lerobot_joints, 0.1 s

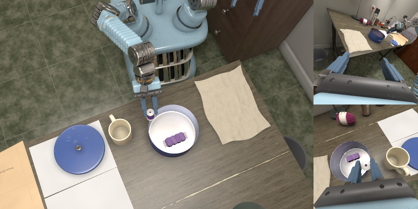R joints 7 29 46 55 123 -73 24, 670 -209 169, 67 -2 -74, -2 -100 0, 28. L joints 12 -42 -4 119 37 58 128, 329 264 185, 79 -50 -37, -44 -87 24, 94. Torso joints 240. Camera 1023 -296 1280, -32 10 -94, 22 97 3
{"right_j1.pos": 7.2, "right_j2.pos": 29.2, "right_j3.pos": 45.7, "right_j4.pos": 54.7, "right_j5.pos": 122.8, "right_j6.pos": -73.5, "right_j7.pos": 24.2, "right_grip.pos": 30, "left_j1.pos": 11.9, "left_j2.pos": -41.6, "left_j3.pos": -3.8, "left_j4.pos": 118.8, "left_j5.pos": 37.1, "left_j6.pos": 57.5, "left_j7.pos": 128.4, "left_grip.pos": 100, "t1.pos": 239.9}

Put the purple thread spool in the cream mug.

{"right_j1.pos": 10.2, "right_j2.pos": 29.0, "right_j3.pos": 44.7, "right_j4.pos": 50.0, "right_j5.pos": 123.6, "right_j6.pos": -76.2, "right_j7.pos": 21.7, "right_grip.pos": 22, "left_j1.pos": 12.0, "left_j2.pos": -41.5, "left_j3.pos": -3.7, "left_j4.pos": 118.8, "left_j5.pos": 37.1, "left_j6.pos": 57.4, "left_j7.pos": 128.4, "left_grip.pos": 100, "t1.pos": 239.9}
